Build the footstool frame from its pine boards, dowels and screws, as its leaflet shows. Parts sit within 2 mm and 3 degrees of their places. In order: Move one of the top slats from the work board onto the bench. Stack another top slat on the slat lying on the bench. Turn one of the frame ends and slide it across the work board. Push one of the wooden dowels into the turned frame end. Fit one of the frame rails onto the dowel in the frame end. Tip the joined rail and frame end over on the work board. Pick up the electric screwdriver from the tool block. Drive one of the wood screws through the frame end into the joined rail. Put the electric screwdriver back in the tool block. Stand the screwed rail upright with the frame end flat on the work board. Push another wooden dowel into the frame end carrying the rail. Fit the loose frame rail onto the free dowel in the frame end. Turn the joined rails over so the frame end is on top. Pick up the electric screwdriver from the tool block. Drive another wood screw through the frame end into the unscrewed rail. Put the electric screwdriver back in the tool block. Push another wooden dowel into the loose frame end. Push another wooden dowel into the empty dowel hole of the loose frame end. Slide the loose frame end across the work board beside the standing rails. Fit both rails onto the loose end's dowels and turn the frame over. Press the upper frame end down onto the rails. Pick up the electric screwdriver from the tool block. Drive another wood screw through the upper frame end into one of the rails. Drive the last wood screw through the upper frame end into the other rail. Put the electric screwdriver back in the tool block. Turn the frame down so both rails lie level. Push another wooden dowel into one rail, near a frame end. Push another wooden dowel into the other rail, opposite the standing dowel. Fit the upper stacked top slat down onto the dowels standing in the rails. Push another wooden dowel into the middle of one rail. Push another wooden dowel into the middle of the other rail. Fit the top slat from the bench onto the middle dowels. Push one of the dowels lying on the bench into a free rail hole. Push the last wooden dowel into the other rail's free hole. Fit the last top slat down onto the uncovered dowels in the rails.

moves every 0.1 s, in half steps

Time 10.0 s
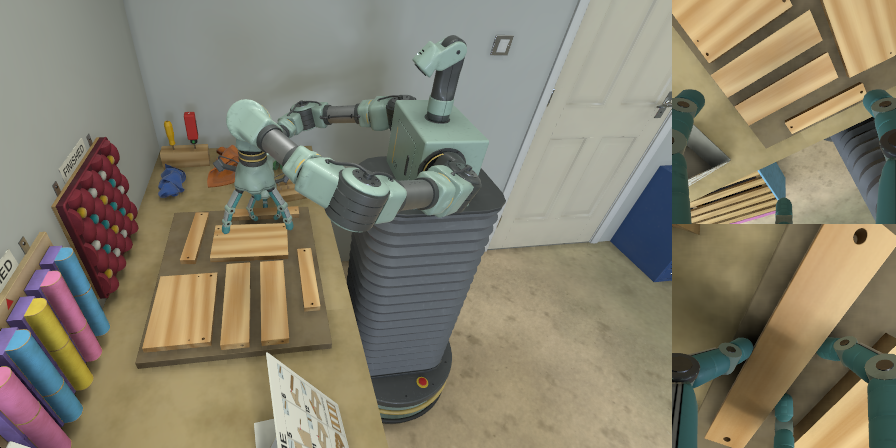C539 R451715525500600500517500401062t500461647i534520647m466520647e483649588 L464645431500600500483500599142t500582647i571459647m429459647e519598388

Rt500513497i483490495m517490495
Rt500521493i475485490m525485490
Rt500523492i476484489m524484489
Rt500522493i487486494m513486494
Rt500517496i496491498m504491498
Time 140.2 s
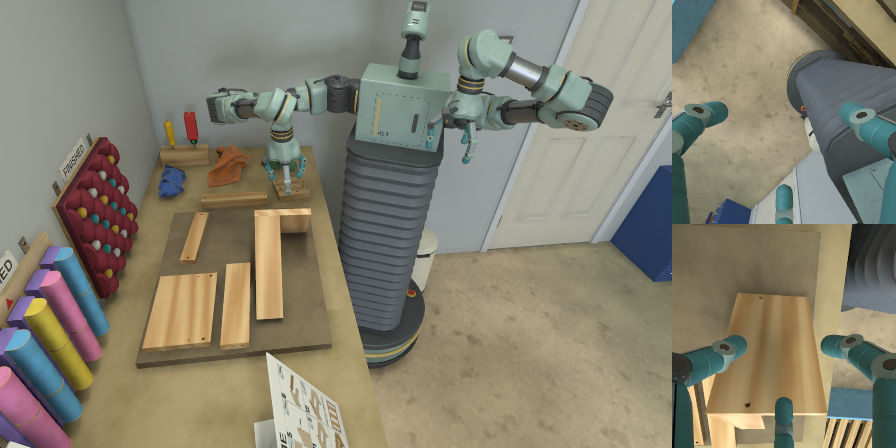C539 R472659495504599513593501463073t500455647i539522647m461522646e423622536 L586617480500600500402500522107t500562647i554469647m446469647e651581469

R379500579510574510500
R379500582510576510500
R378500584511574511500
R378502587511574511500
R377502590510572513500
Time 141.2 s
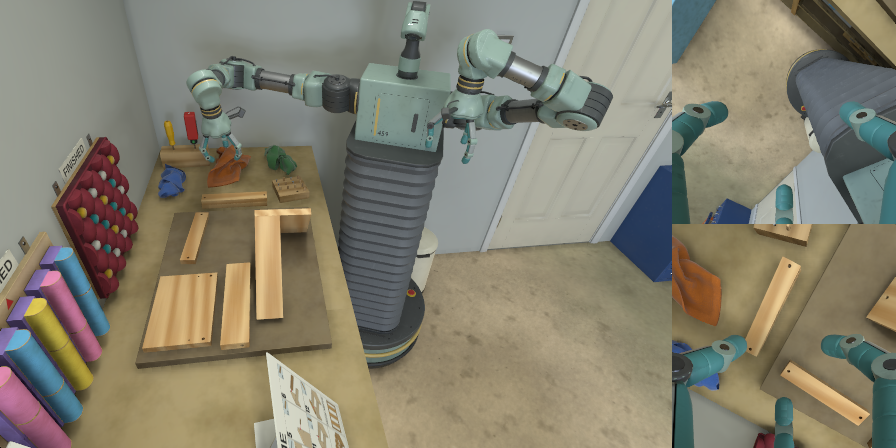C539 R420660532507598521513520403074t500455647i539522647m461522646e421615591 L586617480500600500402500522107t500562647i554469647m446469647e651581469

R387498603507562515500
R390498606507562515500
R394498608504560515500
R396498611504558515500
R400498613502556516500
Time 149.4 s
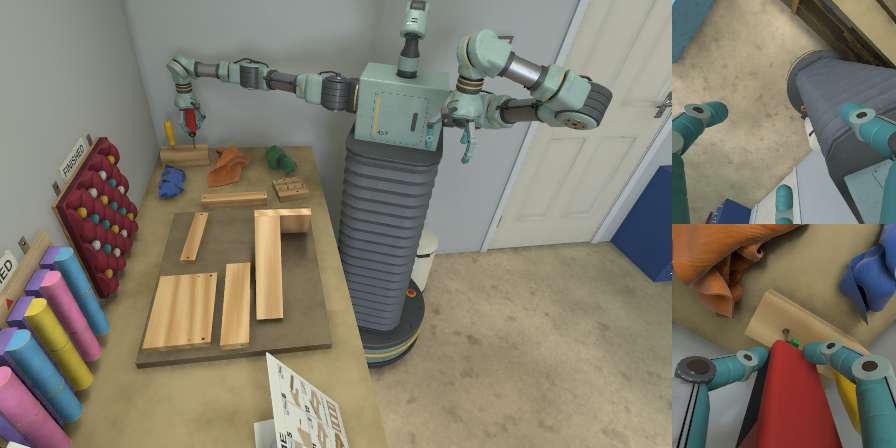C539 R362682624501600500403501476037t500477645i525513646m474514646e432625615 L586617480500600500402500522107t500562647i554469647m446469647e652581469

R504408499
R503420500
R503438500
R503464500
R504482502
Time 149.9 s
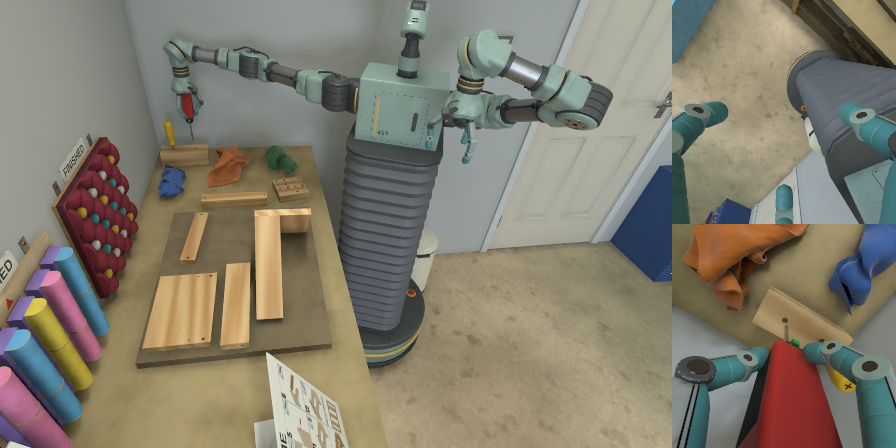C539 R362669623500600500403500476037t500477645i525513646m474514646e432615616 L586617480500600500402500522107t500562647i554469647m446469647e652581469

hold
hold
hold
R501494494501492502500
R496494485504480502500
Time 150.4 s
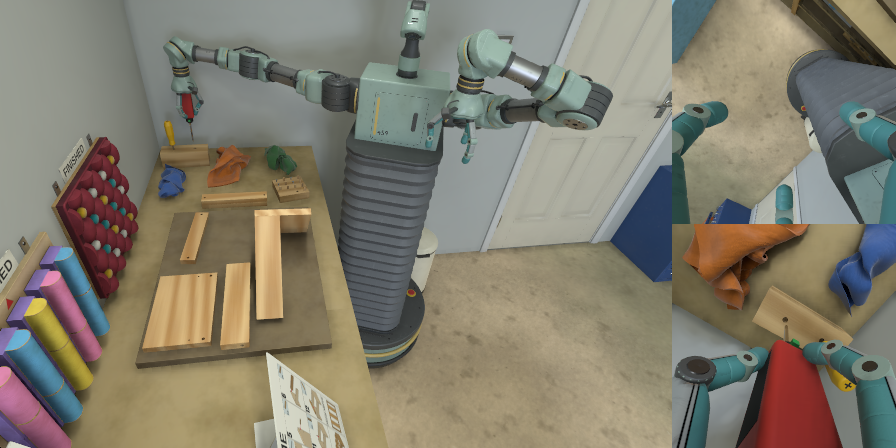C539 R362669623500600500404500474037t500477645i525513646m474514646e432615616 L586617480500600500402500522107t500562647i554469647m446469647e652581469

R491492462510466503500
R489490437517456502500i454477462m545478464e489504486
R498486406521452501500e498502491
R510482383521450501500
R533476370519452498500
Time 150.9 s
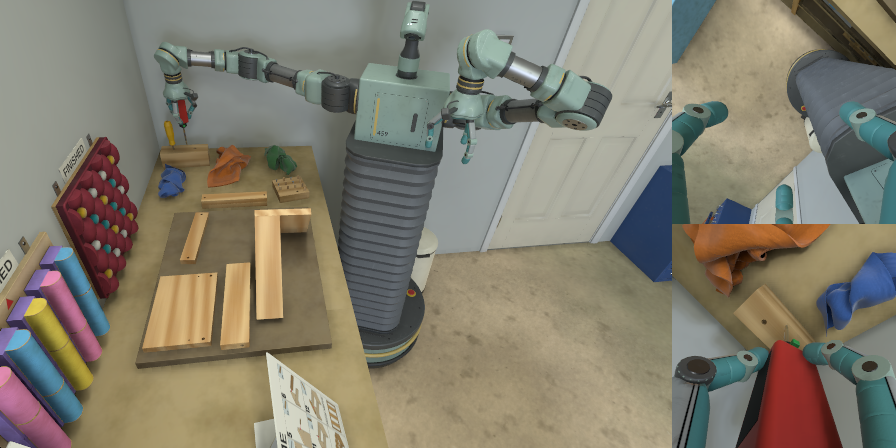C539 R361667606497599513418505443037t500477645i525513646m474514646e431615615 L586617480500600500402500522107t500562647i554469647m446469647e652581469

R551472367515458496500
R569470370510464497500
R578470376505468496500
R588470381502472496500e497490492
R591468386501476494500e492486483
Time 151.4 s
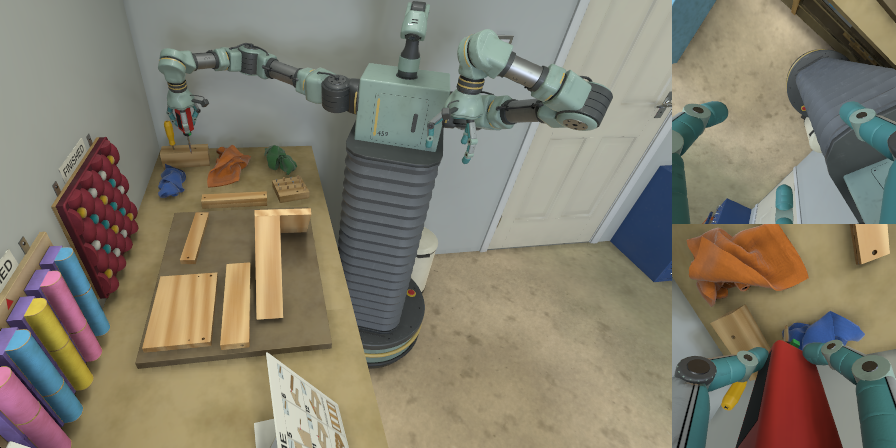C539 R376661578495598519436512424037t500477645i525513646m474514646e431611614 L586617480500600500402500522107t500562647i554469647m446469647e652581469

R597468390498478494500e491488482
R600468394495480494500e488484474
R606468398492482493500e486492473
R609468403492482493500e483502468
R613466405492484493500
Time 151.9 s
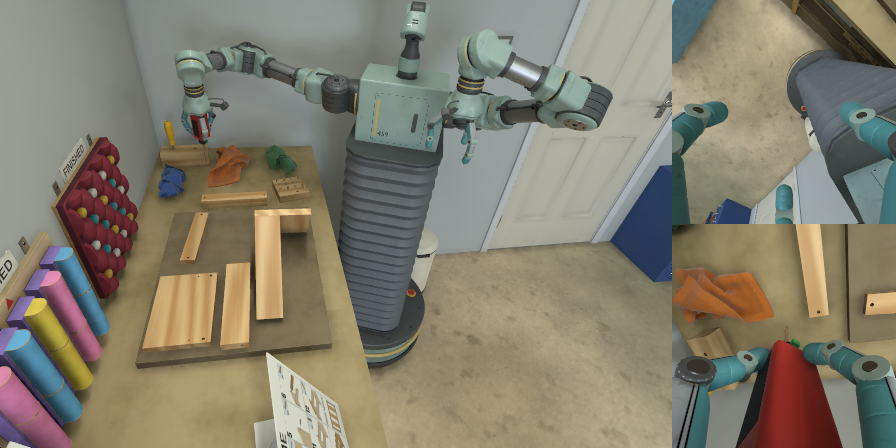C539 R398656554496599516449512415037t500477645i525513646m474514646e429608610 L586617480500600500402500522107t500562647i554469647m446469647e651581469

R614466406491484495500
R616468408489486496500
R617468412488484494500
R618466414488486494500
R619466418488486494500
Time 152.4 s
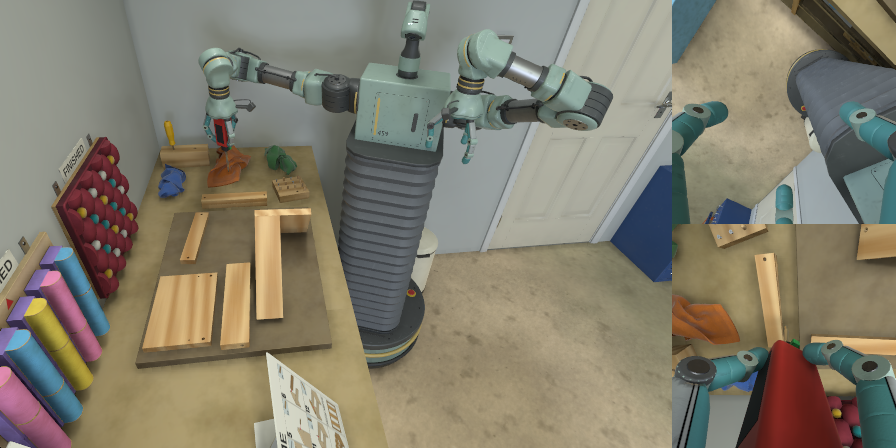C539 R421650536497600509458507409037t500477645i525513646m474514646e424611598 L586617480500600500402500522107t500562647i554469647m446469647e651581469

R612468426486486495500
R599472438486488495500
R577478453489490496500
R555482467492492496500
R532488483
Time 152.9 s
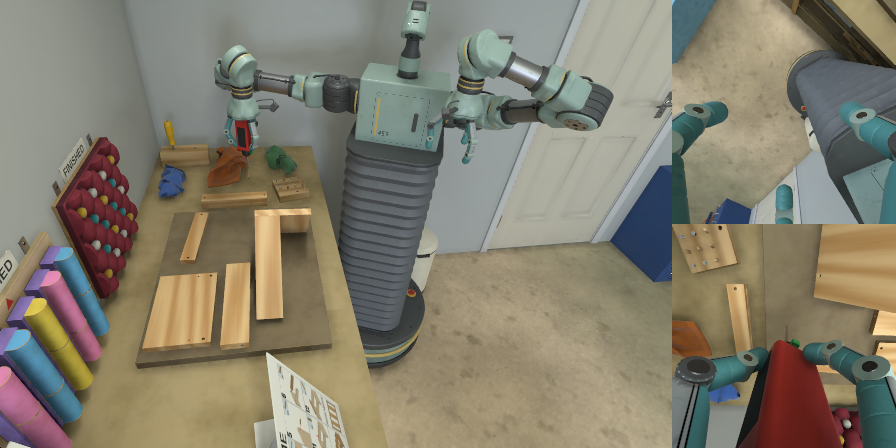C539 R441645522499600501467500406037t500477645i525513646m474514646e419615582 L586617480500600500402500522107t500562647i554469647m446469647e651581469

Rt501534479i453477461m546479464
hold
hold
hold
hold
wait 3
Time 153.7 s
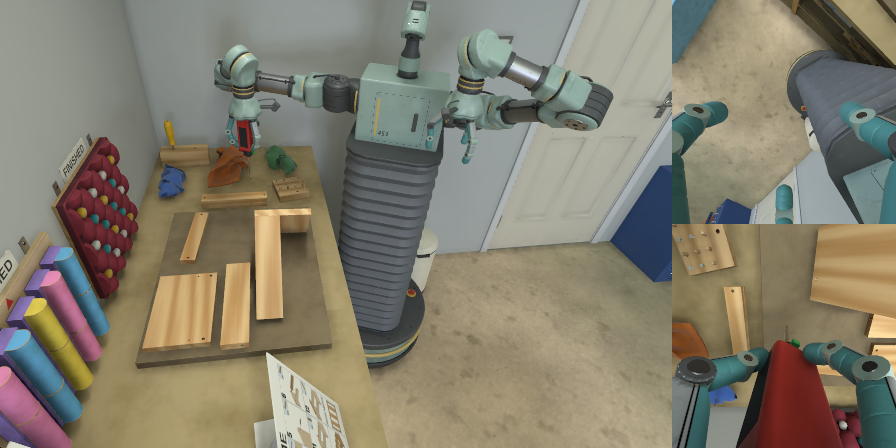C539 R442645521500600500467500405037t500477645i525513646m474514646e419615581 L586617480500600500402500522107t500562647i554469647m446469647e651581469

R501496502
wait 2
R504496502
hold
B501501496
B504506485
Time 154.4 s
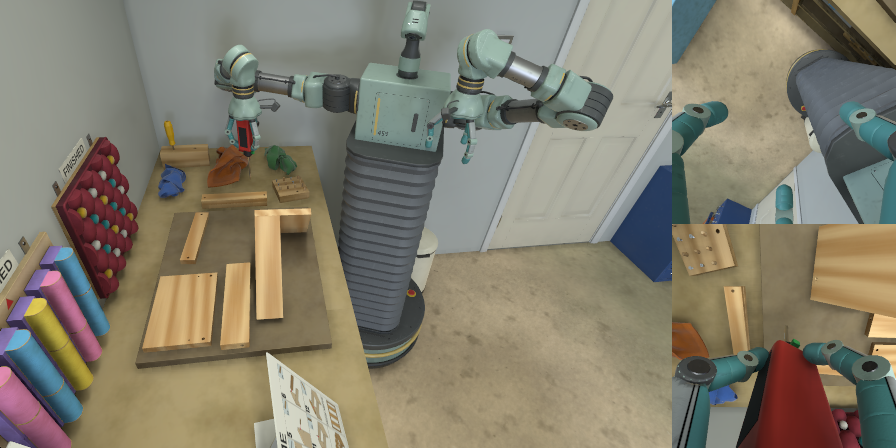C539 R442645522500600500467500406037t500477645i525513646m474514646e419615581 L585617480500600500403500522107t500562647i554469647m446469647e651581469

B509512469
B514519453
Rt501533479i453477460m546479463 B518524440
B521528430
B523530424
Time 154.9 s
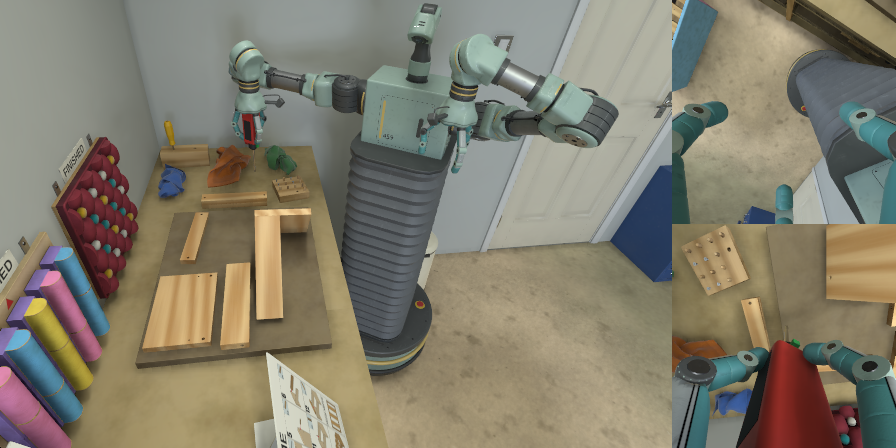C539 R445645535500600500450500413037t500477645i525513646m474514646e431615595 L578617467500600500408500540107t500562647i554469647m446469647e642581447

B523530423
B522529425
B520526432
B518522442
B513517457
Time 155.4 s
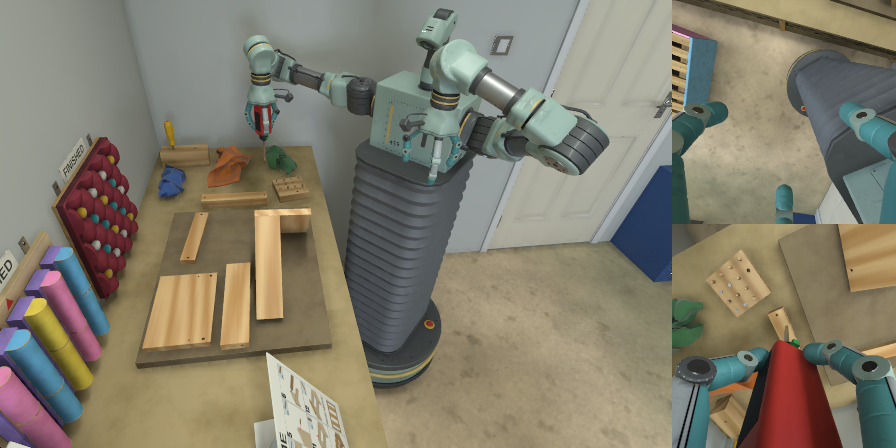C539 R450645551500600500431500428037t500477645i525513646m474514646e453615614 L564617453500600500420500560107t500562647i554469647m446469647e620581418

B508511473
B503505487
B501502488
Rt501533480i452477459 B502503476
B504505458
